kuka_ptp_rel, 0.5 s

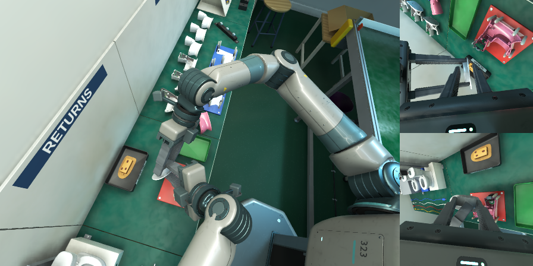R joints 92 40 -77 99 -73 71 73, 637 -75 157, 7 58 -81, -22 -79 -58, 53. L joints 98 18 -87 119 -124 81 -32, 621 -70 153, 63 -29 -71, -46 60 -65, 34. Torso joints 552. Base. Camera 547 45 699, 6 -44 -90, -92 -37 13

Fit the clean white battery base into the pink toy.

R: PTP_REL {A1 0.23, A2 -0.18, A3 -0.16, A4 -0.20, A5 -0.01, A6 0.43, A7 0.09}
R: GRIP(42.9)
L: PTP_REL {A1 0.01, A2 0.03, A3 0.02, A4 -0.12, A5 0.15, A6 -0.04, A7 -0.17}
L: GRIP(0.0)
